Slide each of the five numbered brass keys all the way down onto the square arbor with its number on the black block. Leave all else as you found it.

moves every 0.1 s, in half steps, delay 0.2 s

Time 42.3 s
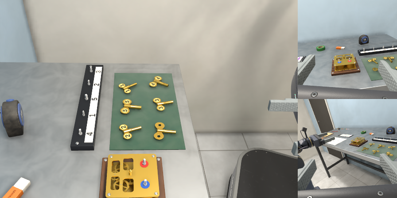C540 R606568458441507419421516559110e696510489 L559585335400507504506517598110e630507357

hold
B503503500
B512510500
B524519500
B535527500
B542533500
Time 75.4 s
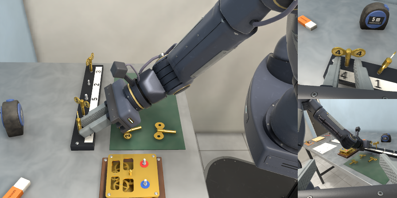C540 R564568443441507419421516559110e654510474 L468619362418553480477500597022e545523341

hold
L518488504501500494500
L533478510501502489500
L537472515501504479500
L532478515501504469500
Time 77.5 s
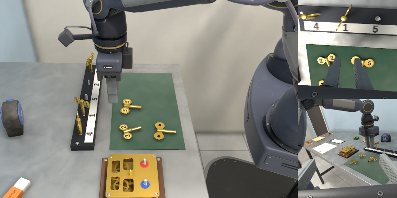C540 R564568443441507419421516559110e654510474 L486611381506600495500505600022e543524344

L521506527502508463500
L521512524501506466500
L521518517502504470500
L517520509501504479500
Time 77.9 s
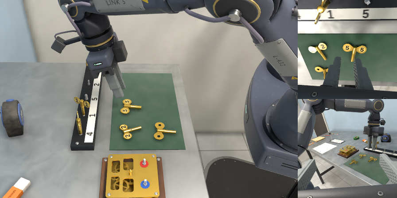C540 R564568443441507419421516559110e654510474 L489612386533594496507502600022e532532348

L511514504501502489500
hold
hold
hold
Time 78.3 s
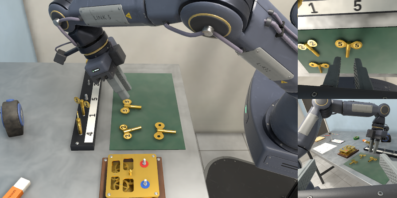C540 R564568443441507419421516559110e654510474 L492616389548588495510500600022e527539351

L510514497498500501500
L520530497
L523536497
L520534497
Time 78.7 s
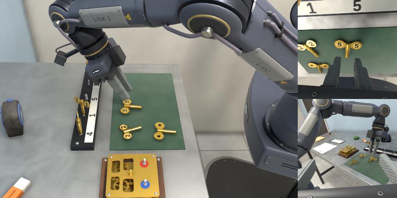C540 R564568443441507419421516559110e654510474 L493617389548588495510500600022e527539351

L519528498
L514520499
L507510499
hold
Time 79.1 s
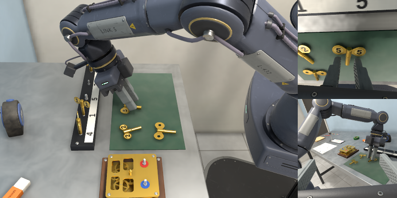C540 R564568443441507419421516559110e654510474 L497624388548588495510500600022e526539349

hold
L502498499500500500478
hold
hold
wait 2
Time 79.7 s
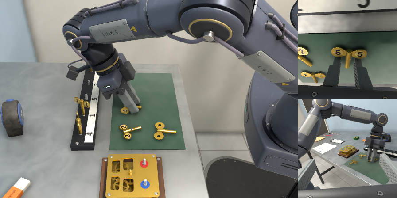C540 R564568443441507419421516559110e654510474 L498626388548588495510500600022e526540349

hold
hold
hold
L498484501498496507500
L494472502495494514500
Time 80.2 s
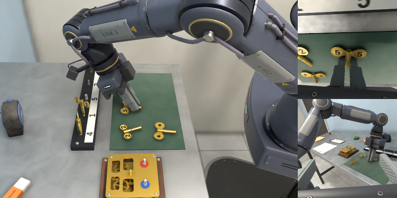C540 R564568443441507419421516559110e654510474 L498626388548588495510500600008e526540349

L488468501492490522500
L484472502489488529500
L480476503489486531500
L480480503489486534500
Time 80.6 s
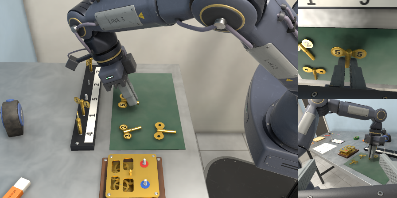C540 R564568443441507419421516559110e654510474 L496621388538592493504506600008e530535349

L478484502489484534500
L481486502489486534500
L480488503490486533500
L481488502490486533500
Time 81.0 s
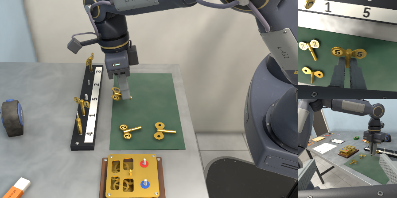C540 R564568443441507419421516559110e654510474 L491617389515598488491513599008e537528350

L481488502489484534500
L481490502487484533500
L481492502487486533500
L481492502489486534500
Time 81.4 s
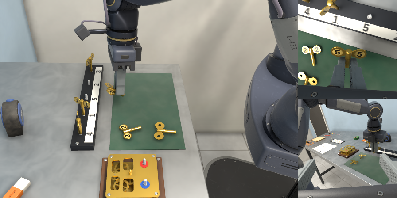C540 R564568443441507419421516559110e654510474 L487615390493598481476517596008e542523353

L481490502489486534500
L481492502489486534500
L481494502489486534500
L481492502489484534500
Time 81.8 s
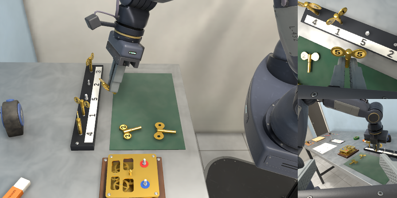C540 R564568443441507419421516559110e654510474 L483613390473592471462518591008e545520358

L481492502487484533500e493504533
L478494502487486533500
L477494503489486534500
L477494503489486534500
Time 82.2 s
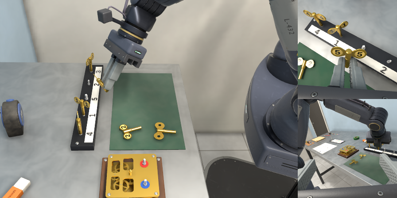C540 R564568443441507419421516559110e654510474 L478612391455580459448514584008e545520365

L477494503489484534500
L474496502487484533500
L472500504489488531500
L472504504491490527500
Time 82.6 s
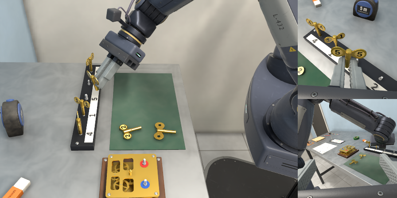C540 R564568443441507419421516559110e654510474 L473612391443563447437507577008e542522374

L478510502495492519500
L486516498496494511500
L494512499
hold
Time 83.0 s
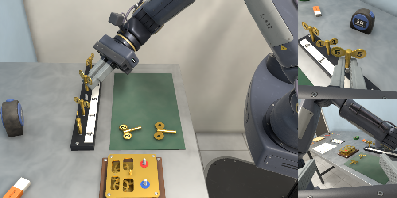C540 R564568443441507419421516559110e654510474 L467613392438550440431500572008e539528384

hold
hold
L502500499
L500504497
L500508497502502499500
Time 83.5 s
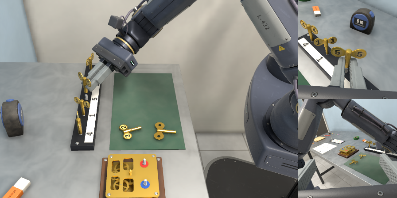C540 R564568443441507419421516559110e654510474 L467615392437548439430500572008e538530386

L500510497
L502508499
L502510499
L502510499
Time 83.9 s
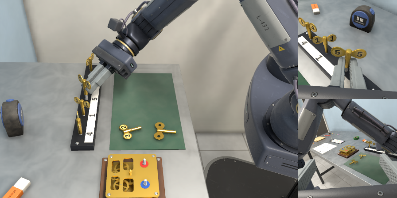C540 R564568443441507419421516559110e654510474 L466616392437549440431500572008e537530386

L502510499
L502510499
L502508499
hold
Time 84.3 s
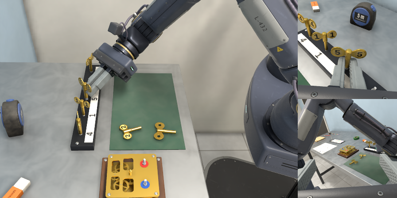C540 R564568443441507419421516559110e654510474 L466619392437549440431500572008e536531387

hold
L502500499500500500514
hold
hold
hold
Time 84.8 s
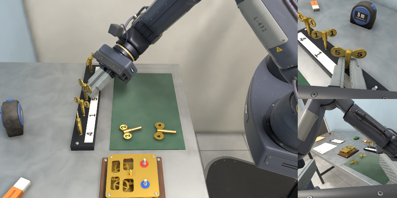C540 R564568443441507419421516559110e654510474 L466620392437549440431500572010e536532387

hold
hold
L515488509503500498500
L527474515507502492500
L530464512512504483500
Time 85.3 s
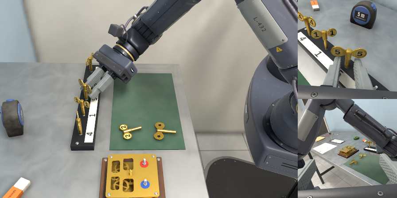C540 R564568443441507419421516559110e654510474 L467620392437549440431500572022e536532387

L526464500516506475500
L523468487518506471500
L520472477520506470500
L519480475521506468500
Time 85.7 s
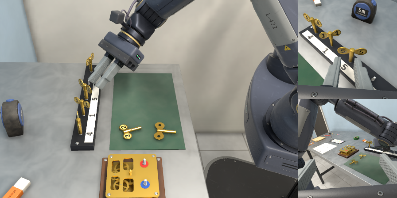C540 R564568443441507419421516559110e654510474 L472613394443563447433503575022e541525380

L520486474521506468500
L519488472520506470500
L519490472520506470500
L519492475521506468500
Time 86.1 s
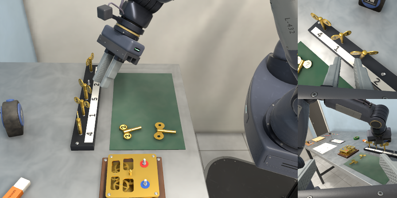C540 R564568443441507419421516559110e654510474 L476609389458581460438506578022e545519365

L519494475521508468500
L520496474520508470500
L520496474520506470500
L520496474521506468500
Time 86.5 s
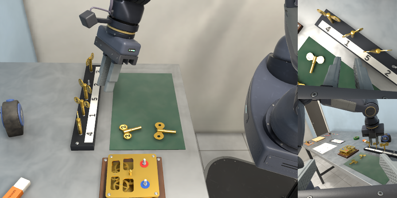C540 R564568443441507419421516559110e654510474 L480608383476594475444508582022e548518354

L519496475521506471500
L520498474520506470500
L519498472521506468500
L520500474521508468500
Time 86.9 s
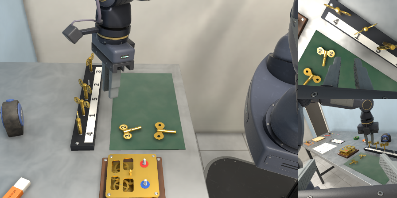C540 R564568443441507419421516559110e654510474 L484607378496599490449507586022e548519347

L522502473521508471500
L524506472520506470500
L524512472521506468500
L519522475520506470500
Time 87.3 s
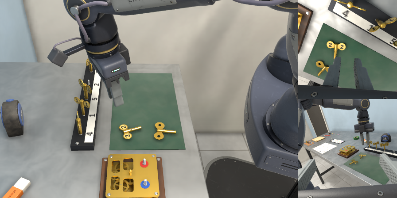C540 R564568443441507419421516559110e654510474 L488607372519598505455504589022e545523341

L520530480516506472500
L520532487513504477500
L516528495511504484500
L512516499
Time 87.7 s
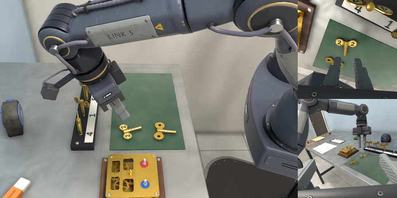C540 R564568443441507419421516559110e654510474 L492613368540590516460501592022e539530337

hold
L503498500500500500500
hold
L503502500
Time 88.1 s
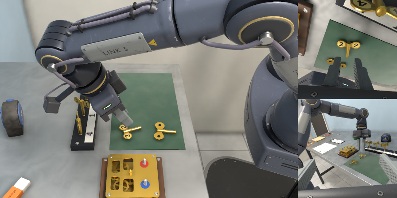C540 R564568443441507419421516559110e654510474 L494616367544588519461500592022e536533336

L510514503
L515528506
L519536508
L519534508
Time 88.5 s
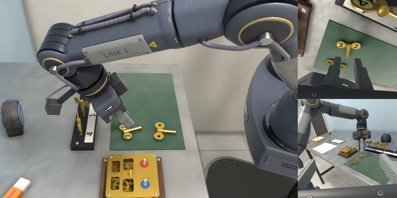C540 R564568443441507419421516559110e654510474 L495618368545587519461500592022e536533336

L518526507
L514518505
L507510502
hold
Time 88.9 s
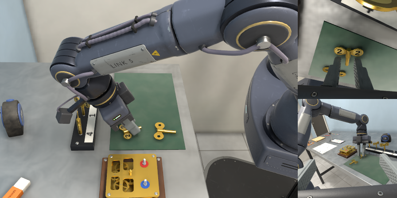C540 R564568443441507419421516559110e654510474 L498625369545587519461500592022e535534335

hold
L503498500500500500478
hold
hold
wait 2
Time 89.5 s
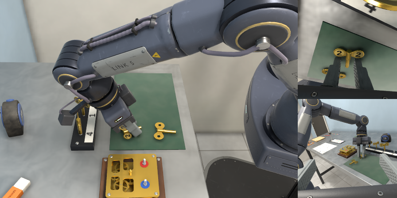C540 R564568443441507419421516559110e654510474 L498626369545587519461500592022e535534335

hold
hold
hold
L495482506498502507500
L488466514497502515500
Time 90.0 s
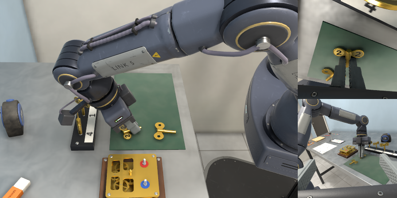C540 R564568443441507419421516559110e654510474 L498626369545587519461500592006e535534335

L483462523494504525500
L479470529493506531500
L475476532493506536500
L475482530493506536500
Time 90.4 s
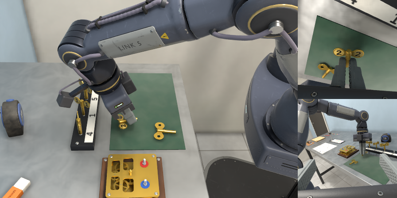C540 R564568443441507419421516559110e654510474 L495620373534593515463498593006e539530337

L476484528491506537500
L476486528491506537500
L478488527491506537500
L480490526493508536500
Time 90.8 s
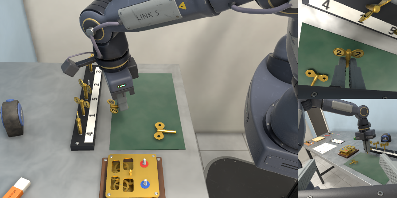C540 R564568443441507419421516559110e654510474 L490616379508599508469495595006e545524340

L480488526492508539500
L480490526491506537500
L480490526491506537500
L481492525493506536500
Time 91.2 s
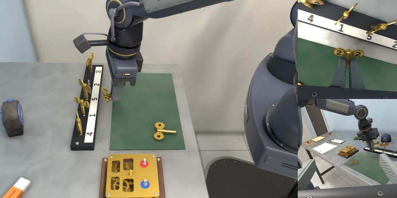C540 R564568443441507419421516559110e654510474 L485614385481598502475493597006e550519343

L480492523491506537500
L478492524491506537500
L478492527491506537500
L480494526493506536500
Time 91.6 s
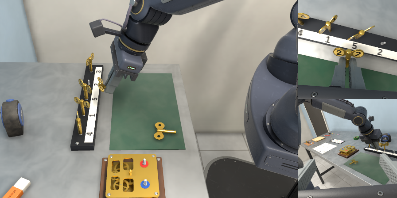C540 R564568443441507419421516559110e654510474 L480613390456590497481494598006e553516347

L478494527493506536500
L476494528491508537500
L473494531491506537500
L471494535491506537500
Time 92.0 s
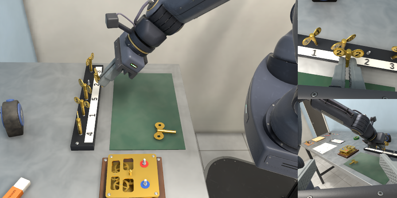C540 R564568443441507419421516559110e654510474 L475612396434575495488495599006e553515355

L470498533494506535500
L471502535495506532500
L476510528497504522500
L484514522497502512500e469526522
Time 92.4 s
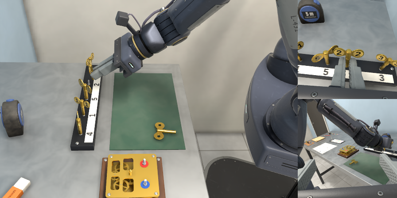C540 R564568443441507419421516559110e654510474 L469612403417556495493499600006e547518364

L493510508499502506500e481516508
hold
L502500499
hold
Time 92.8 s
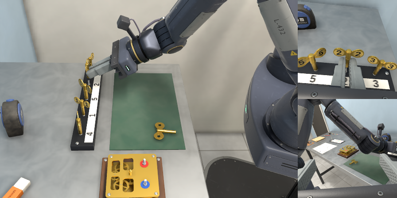C540 R564568443441507419421516559110e654510474 L466614407413548496495500600006e541523370

L502500499
L503502498
L502506496498500501500
L500510497
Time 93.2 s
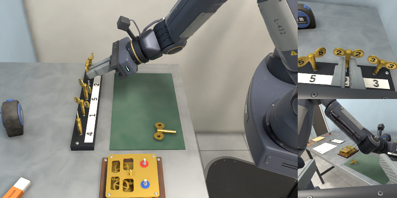C540 R564568443441507419421516559110e654510474 L466615407413549496495500600006e541523370

L502510499
L502510499
L502510499
L502510499
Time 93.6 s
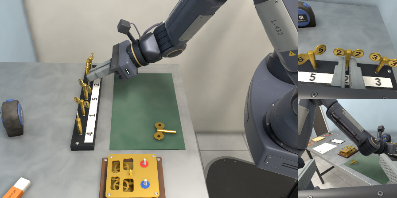C540 R564568443441507419421516559110e654510474 L466617407412548495495500600006e539524371

L502510499
L502508499
hold
hold
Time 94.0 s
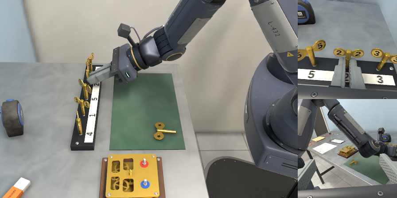C540 R564568443441507419421516559110e654510474 L466619407412548495495500600006e538526372

L502502499500500497516
hold
hold
L502500499
hold
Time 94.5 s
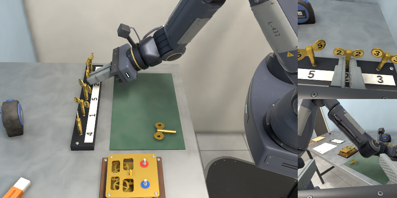C540 R564568443441507419421516559110e654510474 L466620407413549495495500600011e538526372

hold
hold
hold
L517488499
L534476501
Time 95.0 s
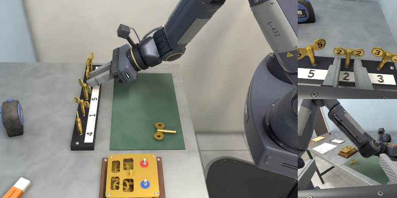C540 R564568443441507419421516559110e654510474 L466620407413549495495500600022e538526372

L548460503
L552450502500498500528
L552442502
L546444500
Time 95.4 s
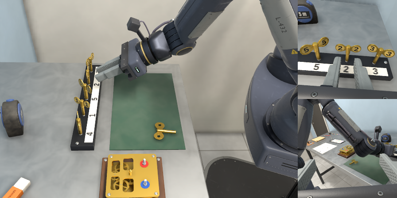C540 R564568443441507419421516559110e654510474 L473614407413549496495500600022e542522370

L533450500
L520460500
L510476500
hold
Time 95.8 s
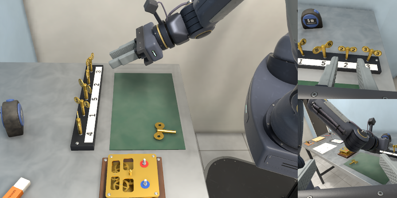C540 R564568443441507419421516559110e654510474 L481603408413549495494500600039e552515365

L502498499
hold
hold
hold
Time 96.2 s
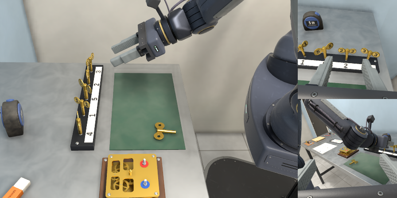C540 R564568443441507419421516559110e654510474 L482601408413549495494500600050e555514364

hold
hold
hold
hold
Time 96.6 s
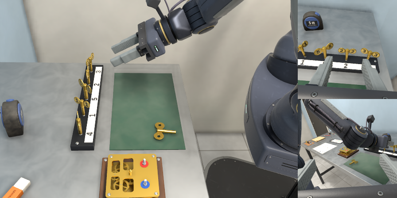C540 R564568443441507419421516559110e654510474 L482601408413549495494500600050e555514364

hold
